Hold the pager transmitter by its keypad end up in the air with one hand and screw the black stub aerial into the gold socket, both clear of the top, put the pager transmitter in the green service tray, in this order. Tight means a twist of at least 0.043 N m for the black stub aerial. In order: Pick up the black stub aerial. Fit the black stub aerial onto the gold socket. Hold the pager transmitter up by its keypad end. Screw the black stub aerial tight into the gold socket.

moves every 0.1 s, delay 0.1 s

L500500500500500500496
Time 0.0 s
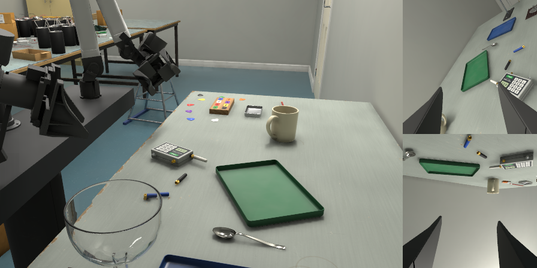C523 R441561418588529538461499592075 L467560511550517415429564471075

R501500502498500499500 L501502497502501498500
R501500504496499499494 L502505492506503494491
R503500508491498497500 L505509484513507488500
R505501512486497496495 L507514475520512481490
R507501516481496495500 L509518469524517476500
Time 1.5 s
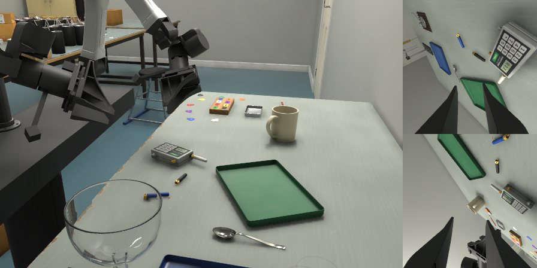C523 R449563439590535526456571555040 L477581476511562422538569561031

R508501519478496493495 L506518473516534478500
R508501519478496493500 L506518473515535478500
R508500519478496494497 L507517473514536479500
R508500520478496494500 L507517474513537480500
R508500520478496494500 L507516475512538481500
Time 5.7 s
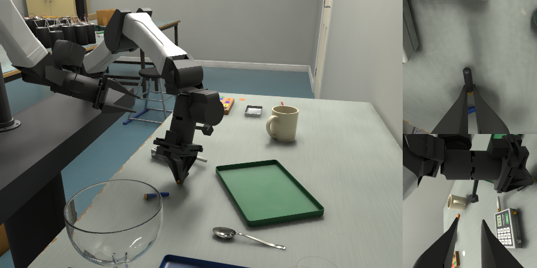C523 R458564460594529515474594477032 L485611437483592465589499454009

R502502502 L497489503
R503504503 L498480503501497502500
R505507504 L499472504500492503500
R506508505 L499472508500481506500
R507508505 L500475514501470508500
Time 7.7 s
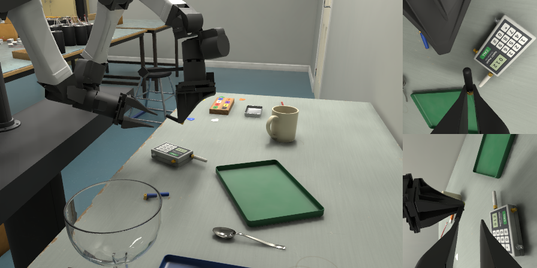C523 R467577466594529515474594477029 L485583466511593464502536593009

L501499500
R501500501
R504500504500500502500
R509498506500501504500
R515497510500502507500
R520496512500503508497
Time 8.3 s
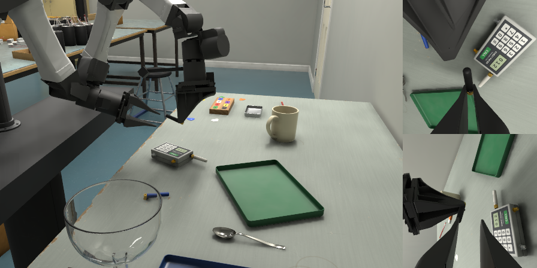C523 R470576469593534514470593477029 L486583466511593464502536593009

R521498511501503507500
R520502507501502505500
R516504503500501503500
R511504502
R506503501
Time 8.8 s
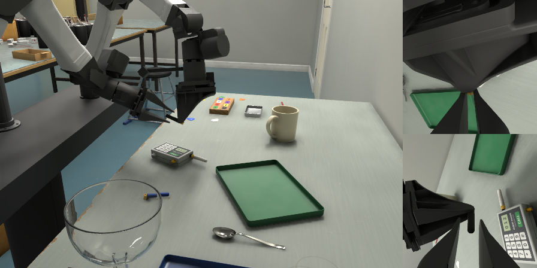C523 R479576472591540511463590479026 L486583466511593464502536593009

hold
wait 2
R502502500
R503503500500499500500
R504504500
R504505500
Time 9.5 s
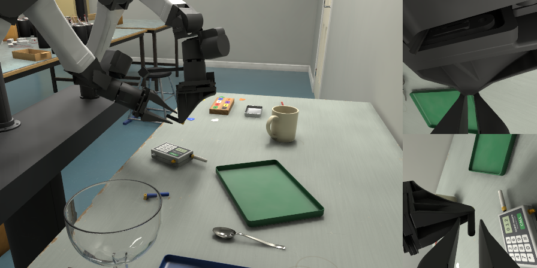C523 R480577472591540512463591479026 L486583465512592464502536593009

hold
R501504500499499501474
hold
hold
R500503500500499501500
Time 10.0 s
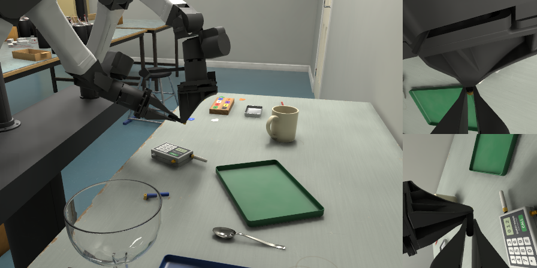C523 R481577472591539512464591479008 L487583466513592464502536593009

hold
hold
L495499500500500502521
hold
hold
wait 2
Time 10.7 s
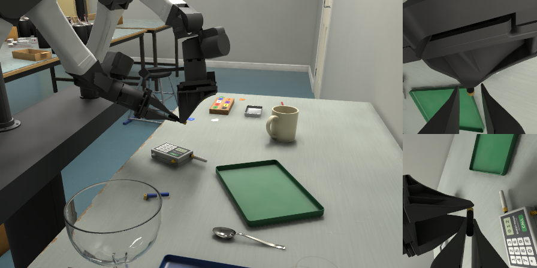C523 R481577472591539512464591479008 L486583466512593464502536593030

hold
R498502499 L497497501
R494500499 L497493503
R491497496499498502500 L495490505500501500504
R488494492499496502500 L493489508501504496500
R489493485498490504500 L489496512502508490511
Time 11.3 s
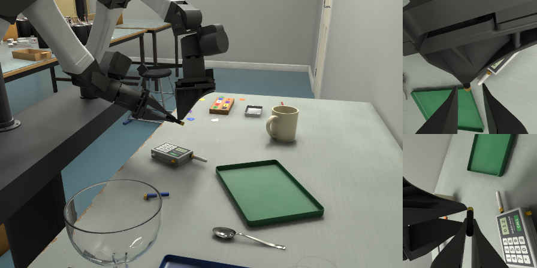C523 R478577471590541514462590477008 L485580467512593464504536593034

R494493478496483507500 L484509515504513483500
R499495473495477509500 L480522515506518478514
R502497469494474510500 L478531515507521474500
R502499467494474511500 L478534515507521472512
R503499466494474511500 L477534515507521472500
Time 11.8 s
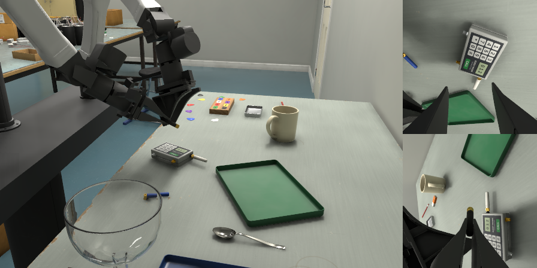C523 R477574458575554539463582457008 L476590474534588466539519590071

R502499471494477509500 L480528513506518476504
R500499479496483507500 L485520509505514482500
R499500487497489505500 L491512506503509489500
hold
R500500497 L498502501500502498500
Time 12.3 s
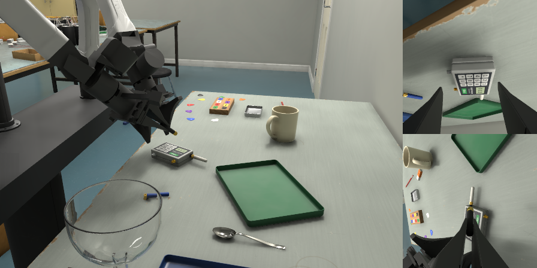C523 R478573449557563552467576444008 L469599478549579464559500581075

hold
hold
L504502499500501498500
L508505498499501496500
L511510495499502496500
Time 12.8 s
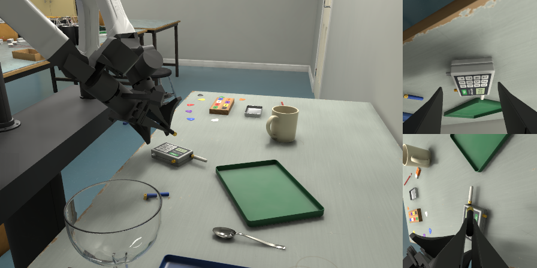C523 R478574449557564552467576444008 L470600478551578463560499580075

L512513493499502496500
L512514493
L511514493
L510513494
L508513494
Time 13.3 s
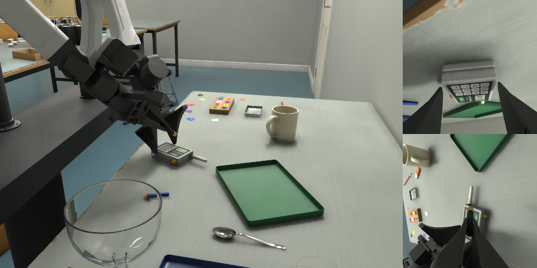C523 R478574449557564552467576444008 L475606475553576461561498579075

L506510495
L505507496
hold
hold
hold
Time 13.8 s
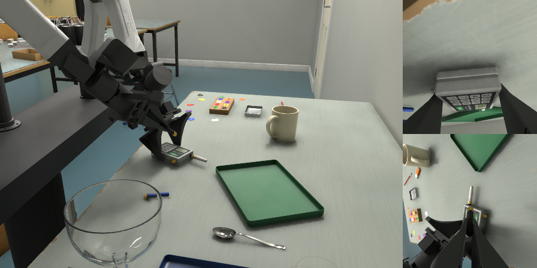C523 R478574449557564552467576444008 L477609473553576462561498579075

L501500499500500500460
L501500499500500500460
L500500500500500500460
L500500500500501500490
L500501500500500500490
L500501500500500500490
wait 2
L500500500
L500496500
L500490500
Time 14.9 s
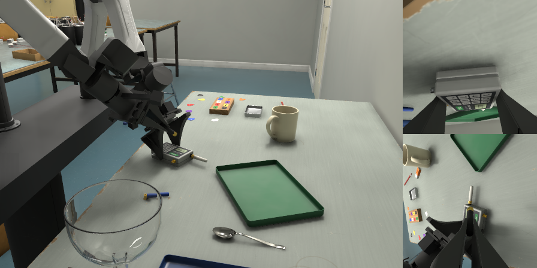C523 R478574449557564552467576444008 L477609473553576462561498579064

L502481499499501500500
L505473496498503502500
L510471492496507506500
L515474489494510512500
L519477486492515517500
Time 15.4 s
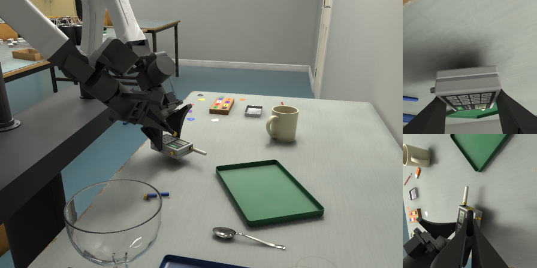C523 R478574449557564552467576444008 L479600473545579458565503576064

L521479484491518521500
L522481484491520523500
L522482485491520523500
L521482486491519523500
L519483487492518522500
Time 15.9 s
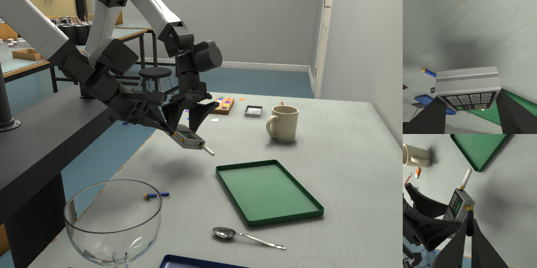C523 R478574449557564552467576444008 L488592466502580440577537552064

L515486490493514518500
L509490493495510513500
L503494496497505508500
hold
hold
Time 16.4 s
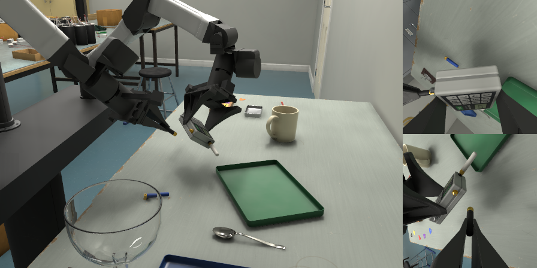C523 R478574449557564552467576444008 L494588463475573437575556535064

hold
R502498501501499499500
R505495503502499498500 L499498498
R510492505503498497500
R513491506504497496500
R514493506
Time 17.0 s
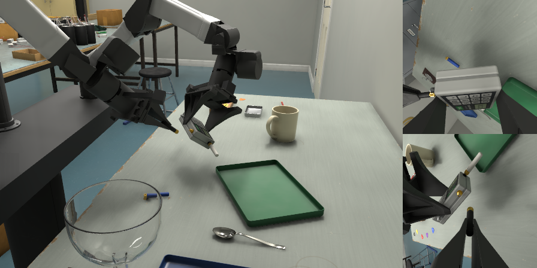C523 R480572450557561555470578445008 L494588463474573437575556535064

R511496505502498498500
R508498504
R505500503501500499500
R503501502
hold
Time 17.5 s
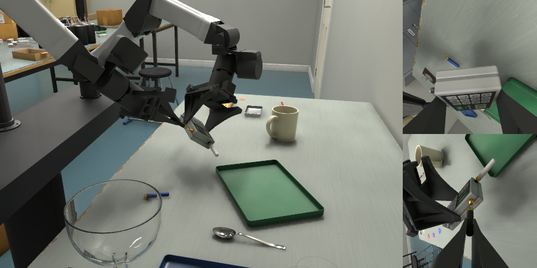C523 R484571452558558558473580447008 L494588463474573437575556535064

hold
R501499500
hold
R502500500
R503501500
R504502500
R504502501
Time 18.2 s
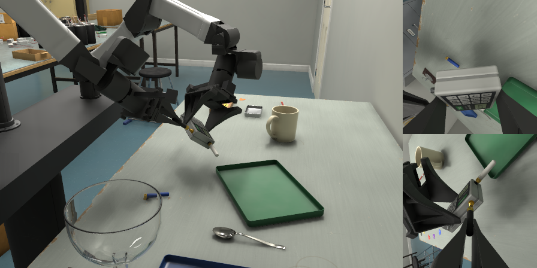C523 R485571451558558557473580447008 L494588463474573437575556535064

R504501501
R504501502
R503501502
R503501502
hold
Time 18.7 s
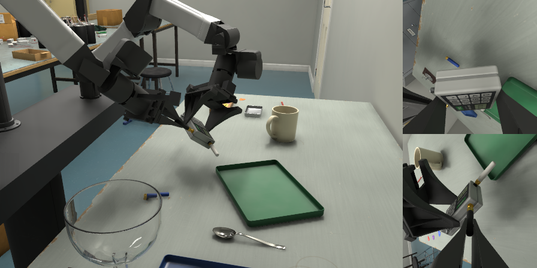C523 R487572452558558557473580447008 L494588463474573437574557535064

hold
R501500500
hold
R501500501503501501500
R501499501517511508500
R501499501532521516500
R501499500542528522500
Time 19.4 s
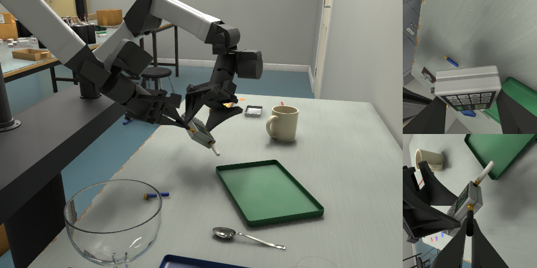C523 R487572452559554559464584460008 L494588463475573437575556536064

R501498501546530523500
R502498501547531523500
R502498501547531523500
R502497501547531523500
R502497501547531523500
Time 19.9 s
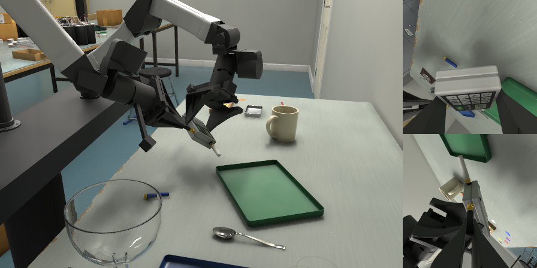C523 R487573452573536559434561544008 L495588463475574438575555536064

R502496500547531522500 L496496497497501502500
R502496500546531522500
R503496499546531522500
R503496499546532522500
R502496500546532521500
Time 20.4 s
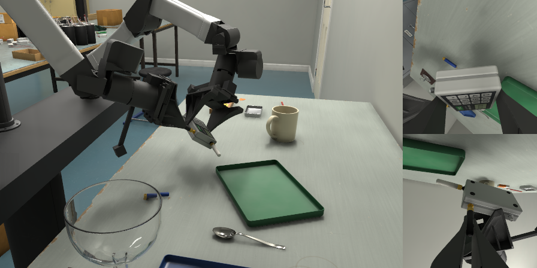C523 R487573452586530541462485591008 L495588464476574438576555535064

R503496499547533522500
R502496498546532522500
R501496498546532522500
R500496498546533522500
R500496497546533522500 L495496497
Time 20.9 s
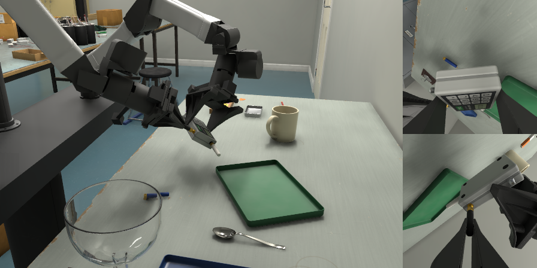C523 R487573452588543521524422558008 L495588463475574437576555534064

R500496497546533522500
R500496498543531521500
R502496497529522514500
hold
R502497499
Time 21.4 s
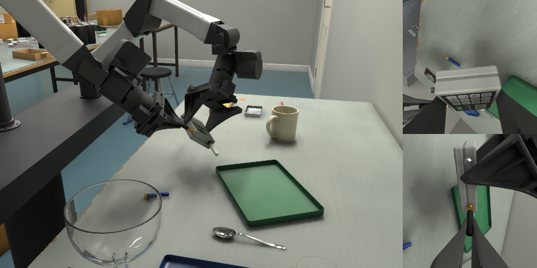C523 R486573451578560516562422488008 L494588463474573436576556533064

hold
R503496498500502498519
hold
hold
hold
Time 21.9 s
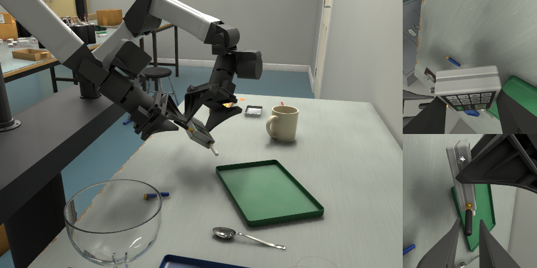C523 R486572451579559515561422487027 L494588463474572436576556533064

R501498500498499498500
R501497500484489491500
R502497500468478483500
R502498501457471477500
R502499501454469476500
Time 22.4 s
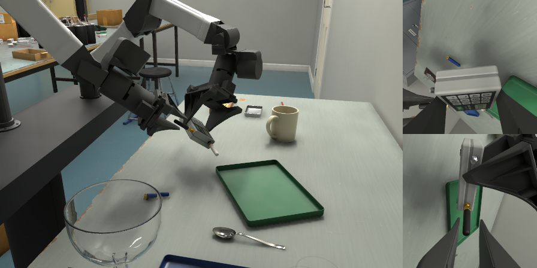C523 R487571451586549516544414528027 L494588463474572436576556533064

R502500501454469476500
R501500502454468476500
R501500502453468476500
R500500502453468476500
R500500501453469476500
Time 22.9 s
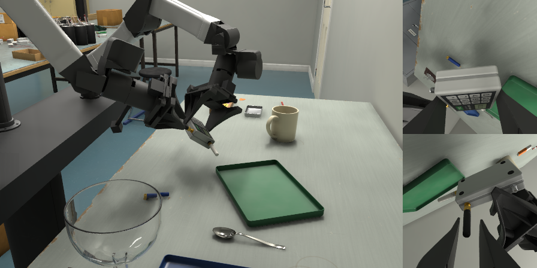C523 R488571451589531532483457589027 L494588463474572436576556533064

R499500502454468476500
R500500501453468475500
R499500502453467475500
R500500501453468475500
R499501501454469476500
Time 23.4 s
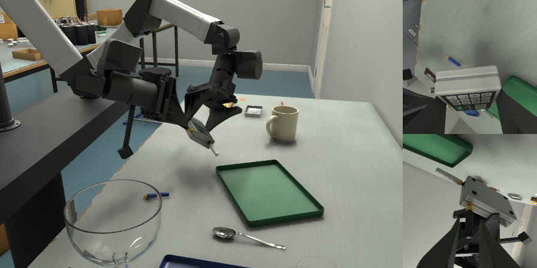C523 R487571452578530555438539568027 L494588463474572436576556533064

R499501501454469476500
R499500500453468476500
R499500500453468476500
R499501500453468476500
R499502500453468476500
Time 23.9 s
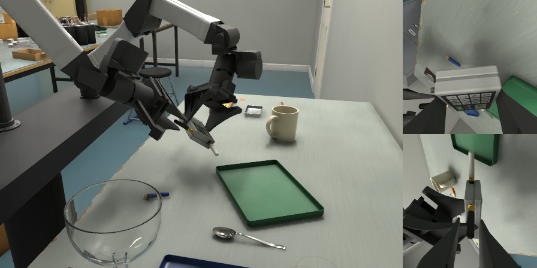C523 R487572452562547562450585486027 L494588463474573436576556533064

R500501499455470477500
R500500499470480484500
R500500499486491493500
hold
hold
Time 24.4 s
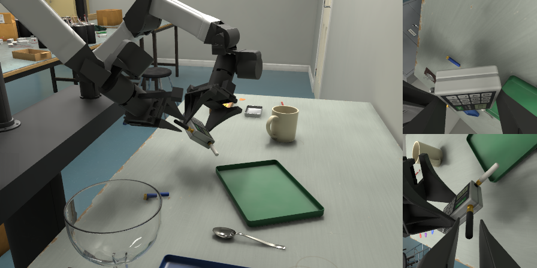C523 R487573452557560556479577440027 L494588463474573436576556533064

R501499501
R502500502500500500481
hold
R501501500503503502500
R501499500518512509500
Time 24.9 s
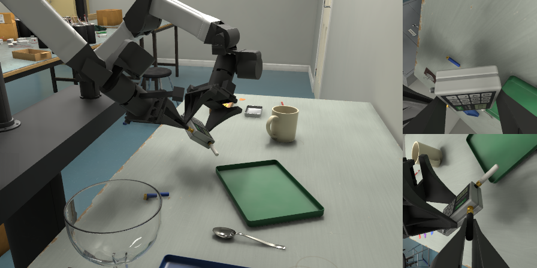C523 R487573453557560556477577441009 L494588463474573436576556533064

R501498500533523517497
R501498502543529522500
R501498501546531523500
R501498502548532523500
R501498501548532523500
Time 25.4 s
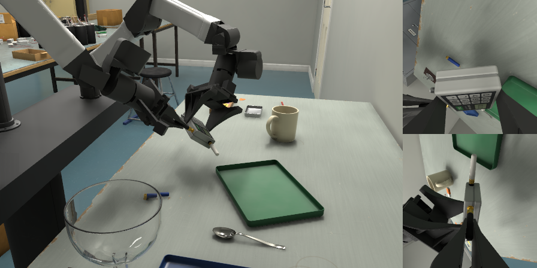C523 R487573452567542561439578513008 L494588463474573436576556533064

R502497501547532523500
R502497500548532523500
R502497500548532523500
R501496500548532523500
R502496500547532523500
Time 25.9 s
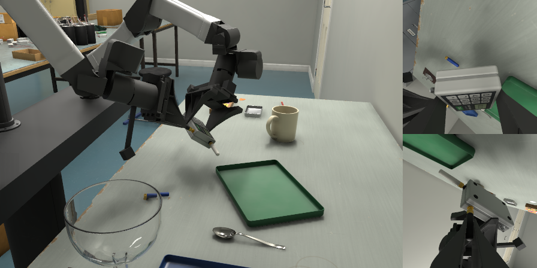C523 R487573452582530548446514583008 L494588463474573437575556534064

R502497500548533523500
R502497500547533522500
R502497499546532522500
R502497499547533522500
R502497500547533523500
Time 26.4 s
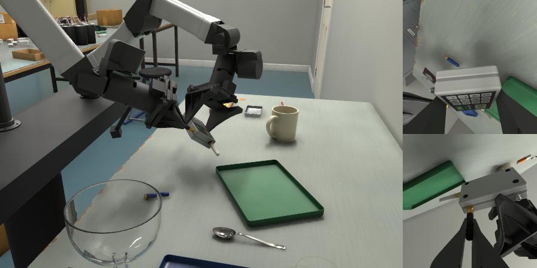C523 R487573452589537526504437578008 L494588463474573437575556534064

R502497498547533522500
R502497499547533522500
R502497499546533522500
R502497499544532521519
R502497499529522514500
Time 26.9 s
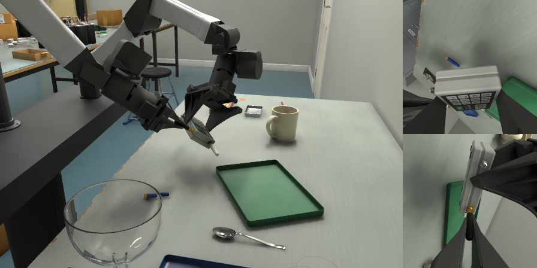C523 R487573452581557515557418502010 L494588463474573437575556534064

R503497499510509504500
R502497500486490492500
R501497500468478483500
R500498501458470477500
R501498500454469476500
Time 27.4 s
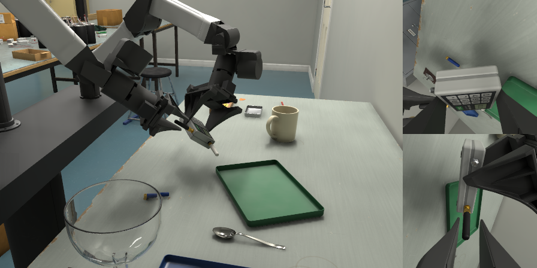C523 R488572451586549516544415529027 L494588463474573437575556534064

R501498501454468476500
R501499500453468476500
R499500502453467476500
R500500501454468476500
R500499502454469476500
